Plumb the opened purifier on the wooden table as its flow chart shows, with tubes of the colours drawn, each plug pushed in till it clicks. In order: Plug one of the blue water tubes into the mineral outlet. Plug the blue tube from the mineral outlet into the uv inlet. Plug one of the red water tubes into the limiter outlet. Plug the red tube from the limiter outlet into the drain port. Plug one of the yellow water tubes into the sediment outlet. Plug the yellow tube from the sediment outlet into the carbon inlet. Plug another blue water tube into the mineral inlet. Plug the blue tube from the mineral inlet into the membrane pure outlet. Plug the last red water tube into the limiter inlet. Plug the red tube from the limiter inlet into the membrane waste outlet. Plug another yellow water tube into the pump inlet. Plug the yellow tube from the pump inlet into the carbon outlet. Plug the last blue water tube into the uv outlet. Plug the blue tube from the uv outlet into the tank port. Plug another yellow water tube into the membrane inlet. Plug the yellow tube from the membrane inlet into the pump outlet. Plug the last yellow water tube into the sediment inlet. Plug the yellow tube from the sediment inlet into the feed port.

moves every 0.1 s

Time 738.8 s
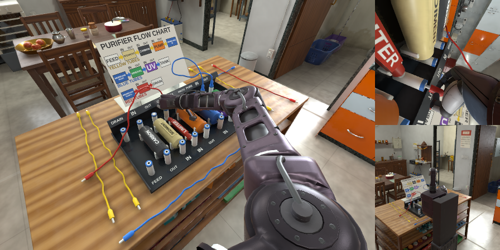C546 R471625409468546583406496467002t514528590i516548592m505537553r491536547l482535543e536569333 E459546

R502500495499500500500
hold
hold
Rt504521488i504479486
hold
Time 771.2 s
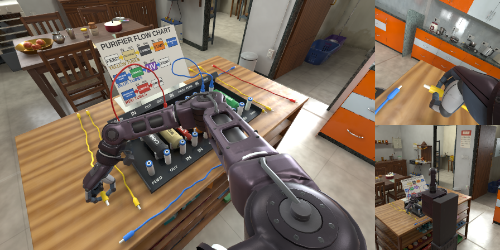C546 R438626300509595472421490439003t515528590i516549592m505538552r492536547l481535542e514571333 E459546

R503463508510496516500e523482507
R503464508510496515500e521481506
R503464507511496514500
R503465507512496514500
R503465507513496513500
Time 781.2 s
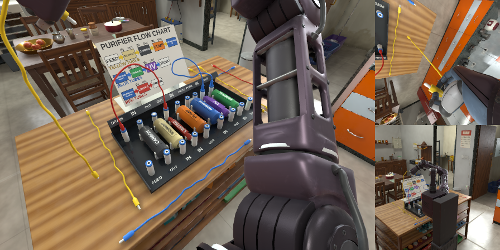C546 R444516332444534575447555435002t515528590i516549592m505538552r492536547l481535542e536516327 E459546

R496499496500499500500
R493500493
R491500491500498500500
R487500488500498500500
R484499486500498500500
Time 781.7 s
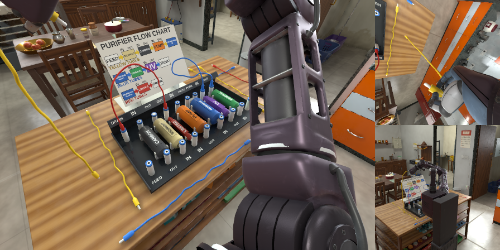C546 R441516328442534574448555434002t515528590i516549592m505538552r492536547l481535542e532515327 E459546

R480500484500497500500
R477500483500496500500
R473500483500496500500e478493496
R470499485500495501500e476493495
R466499487500495501500
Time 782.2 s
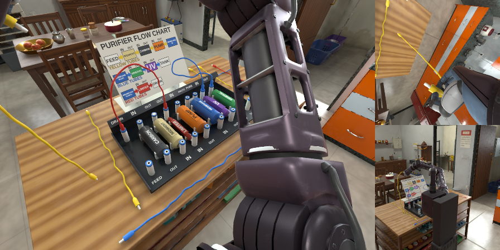C546 R428516321437534570453554431003t515528590i516549592m505538552r492536547l481535542e521512325 E459546

R464500490500494500500t502518490i504481485
R463500492500494500500
R464500494500494501500
R466499496501494501500
R469499498501495500500
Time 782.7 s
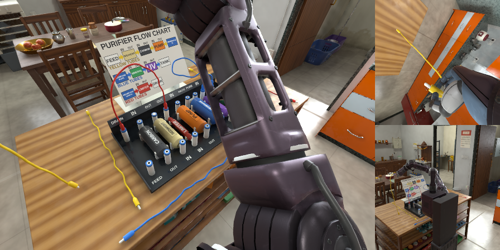C546 R409516318430535563460554426003t515528590i515549592m505538552r492536547l481535542e505512322 E459546

R472499500500496500500
R476500502500496501500
R479500505500496501500
R483499507500497501500
R486499508501498500500
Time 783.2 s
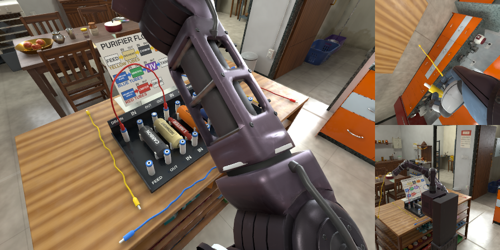C546 R397516320426535557466554423003t515528590i515549592m505538552r492536547l481535542e494515319 E459546

R490500507501498500500e492500496
R495502504
R499503500500500501500
R501507500
R501512501
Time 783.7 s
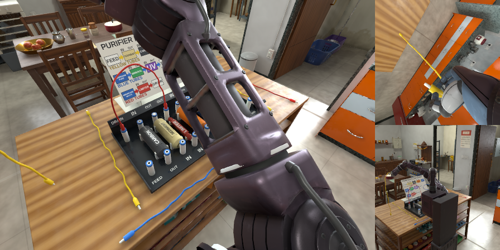C546 R394518323425534557467554423003t515528590i515549592m505538552r492536547l481535542e492516318 E459546

R502518502
R502521502
R504525504
R507527506
R511530510
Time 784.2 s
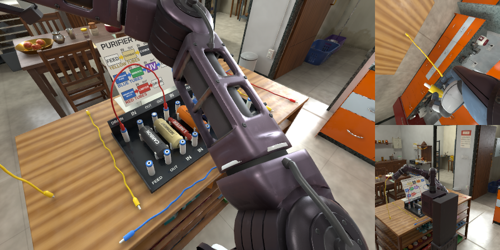C546 R396530326425534557466554423003t515528590i515549592m505538552r492536547l481535542e496523324 E459546

R515531514e520515514
R520532519
R524532522
R527531526
R527528529
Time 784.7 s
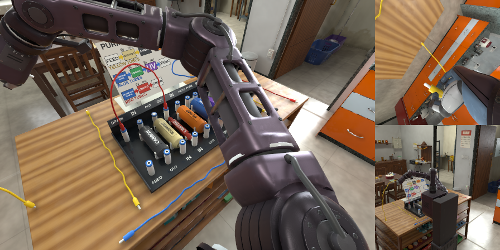C546 R407546337425534557466554423003t515528590i515549592m505538552r492536547l481535542e509533332 E459546

R529527531
R529525531
R529524531e529515505
R529523532e528514503
R529523532498502501500
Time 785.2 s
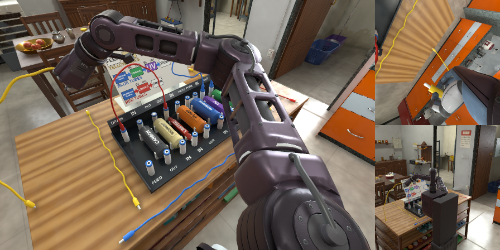C546 R422559354425534556467554423003t515528590i515549592m505538552r492536547l481535542e524542335 E459546

R529523532496505502500
R528524532494507503500
R527526532493509505500
R527527531491511506500
R526528529490513507500
